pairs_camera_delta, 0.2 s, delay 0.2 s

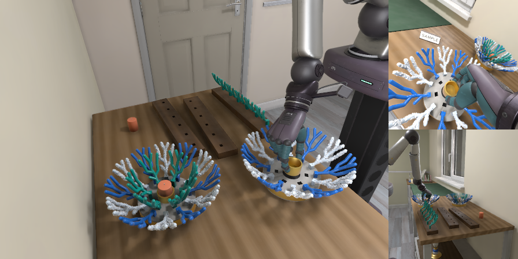R 253 87 636, 22 90 38, -76 40 -50, 24, tips 14 19 124, 15 72 125, 6 45 63, -10 43 56, -22 41 51. Base. Camera 508, -6 -82 -57

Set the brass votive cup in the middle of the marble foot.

position x=+1 y=+10 z=+8 grip=-16 thumb thumb_x=+1 thumb_y=+14 thumb_z=-3 index index_x=+2 index_y=-14 index_z=-3 middle middle_x=+0 middle_y=+0 middle_z=+1 ring ring_x=+0 ring_y=-1 ring_z=+0 little little_x=+1 little_y=-1 little_z=+1 | base forward=+0 left=+0 turn_left=+0.0
